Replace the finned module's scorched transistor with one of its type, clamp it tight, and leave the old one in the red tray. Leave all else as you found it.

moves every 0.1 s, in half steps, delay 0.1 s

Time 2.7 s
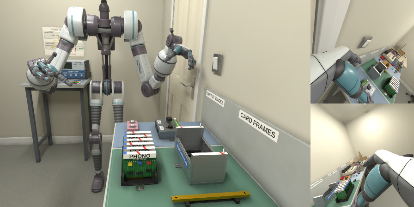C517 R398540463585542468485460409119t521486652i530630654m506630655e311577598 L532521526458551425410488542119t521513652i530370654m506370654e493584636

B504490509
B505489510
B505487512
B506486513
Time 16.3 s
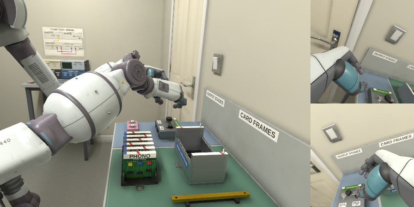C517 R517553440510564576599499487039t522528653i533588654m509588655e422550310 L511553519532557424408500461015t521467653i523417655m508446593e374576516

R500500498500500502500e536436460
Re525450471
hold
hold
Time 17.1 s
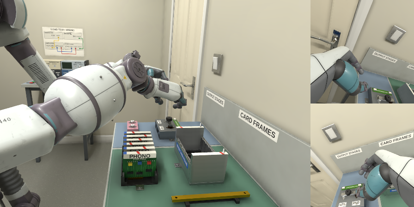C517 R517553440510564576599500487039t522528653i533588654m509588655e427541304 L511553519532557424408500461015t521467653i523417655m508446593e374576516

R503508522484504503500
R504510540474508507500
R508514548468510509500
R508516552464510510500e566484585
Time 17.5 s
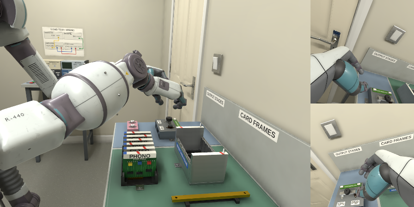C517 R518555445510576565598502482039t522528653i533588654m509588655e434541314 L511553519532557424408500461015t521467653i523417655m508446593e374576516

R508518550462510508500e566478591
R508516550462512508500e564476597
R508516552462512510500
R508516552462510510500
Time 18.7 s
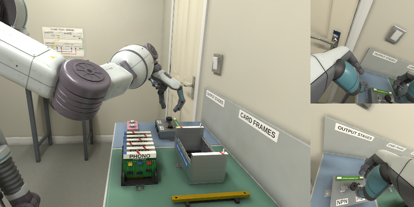C517 R521567469501600504592501462039t522528653i533588654m509588655e458527370 L511553519532557424408500461015t521467653i523417655m508446593e374577516

R502534506494502500500
R500538504
R500536502
R500536498
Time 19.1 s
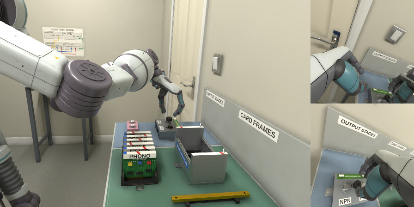C517 R522574471500600500592500461039t522528653i533588654m509588655e456529373 L511553519532557424408500461015t521467653i523417655m508446593e374577516

R500532498
R500520500
hold
hold
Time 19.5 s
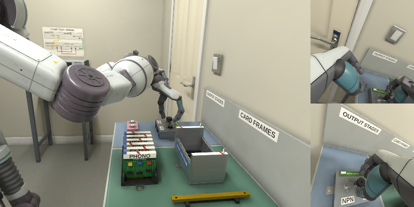C517 R522579470500600500592500461039t522528653i533588654m509588655e455531373 L511553519532557424408500461015t521467653i523417655m508446593e374577516

hold
hold
R500500500500498500500t500504500i500497500m500496500e502494494
R498500500500496502500t500505500i500496500m500495500
R498500500500496502500i500496500m500495500
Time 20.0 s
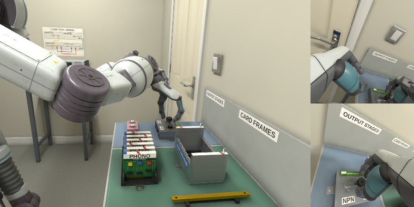C517 R522579471500600500592500462036t522530653i533587654m509586655e456531373 L511553519532557424408500461015t521467653i523417655m508446593e374577516

R498502500t500504500i500496500m500495500
R500502500500498500500t499504500i500496500m500495500
R500500500i500496500m500495500
R500500500500496500500t500504500i500496500m500495500
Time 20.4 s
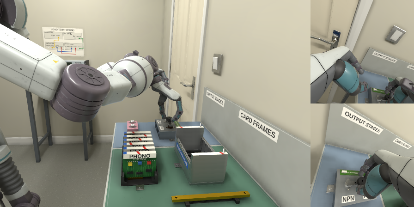C517 R521579471500600500593500463024t521536653i533581654m509579655e456531372 L511553519532557424408500461015t521467653i523417655m508446593e374577516

R500500500502490500500t500499500i500496500m500494500
R500500500502454500500i500495500m500500499
R498502498502416500500i500495500e510480408
R498500496502392500500t500502500i501500500m500497499
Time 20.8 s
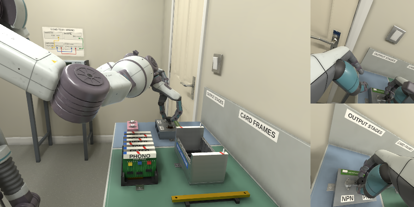C517 R521580471500600499600500492022t521535653i534577655m509578655e456529363 L511553519532557424408500461015t521467653i523417655m508446593e374577516

R498498496502388502500t501511497i499497498m500493498
R496500498502396502500t502519495i499492497m500489497e508464420
R498500500504406502500t502523493i498487496m500488495e515448439
R498500500504414502500t501521494
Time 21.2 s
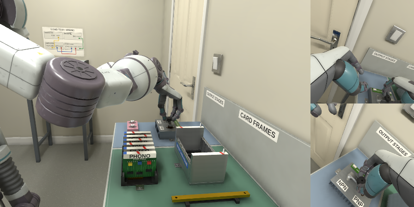C517 R521579470500600498584501554018t522538653i534578655m509576655e459521347 L511553518532557424408500461015t521467653i523417655m508446593e374577516

R498500498504422502500m499488495
R498500498504428502500
R498498498502430502500
R500498500502430502500
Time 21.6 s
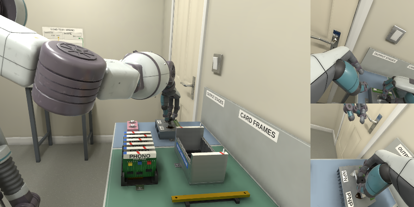C517 R521579470501600499545500590017t522539653i534578655m509576655e461515345 L511553519532557424408500461015t521467653i523417655m508446593e374577516

R500498500502428504500
R500498498500428504500
R500500498500424502500e511496567
R500498498500418500500
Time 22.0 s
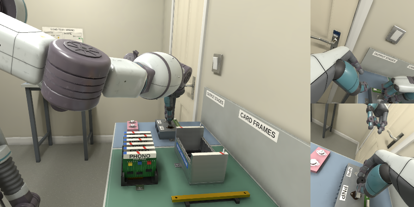C517 R522579470500600500496500600017t522539653i534578655m508576655e462516355 L511553519532557424408500461015t521467653i523417655m508446593e374577516

R502498498500410500500
R502498498498404502500
R502498498498412502500
R500498498498446500500
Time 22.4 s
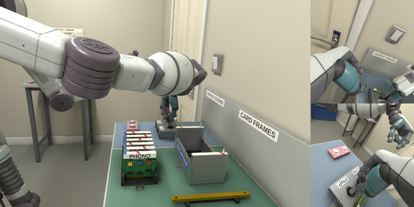C517 R522580470500600501438499578017t522539653i534578655m508576655e464512378 L511553519532557424408500461015t521467653i523417655m508446593e374577516

R500498498498480500500
Rt500519494
Rt500518494
Ri498488496
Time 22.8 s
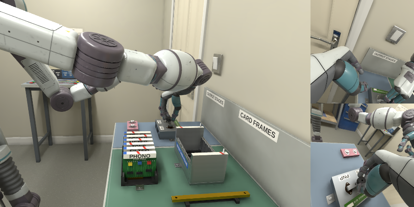C517 R522580470500600501426499567017t521539653i534578655m508576655e464511382 L511553519532557424408500461015t521467653i523417655m508446593e374577516

R495498514498506500500t501508498i499495499m500495498e502492502
R488498536498512498500t501500500i500501500m500499500
R486498547500516498500t500501500m500501500
R484502549500518500500t499503499i500503500m500504501
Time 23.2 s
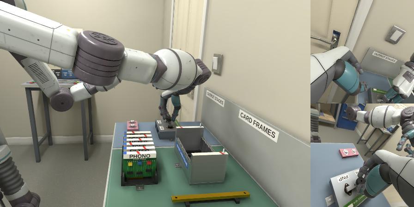C517 R521579473501600500430501571024t522531654i534577655m508574654e464510383 L511552518532557424408500461015t521467653i523417655m508446593e374576516

R482502539500518502500
R475502531500518500500t504509498i500503500m500503500
R471500515500518500500t507506499i500505500m500506500
R472500501500520500500t507503499i500504500m500506500
